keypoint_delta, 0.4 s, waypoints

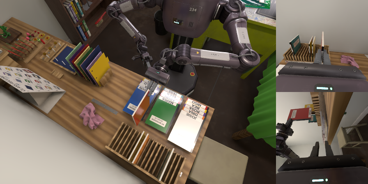R 17 923 608, 27 -1 -96, 0 100 -1, 20. L -2 665 310, -50 23 -83, -86 -1 51, 6. Base. Camera 950, -7 90 43, 100 8 0

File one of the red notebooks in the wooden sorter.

R500500500 L499503501508494494498493501 B500500500
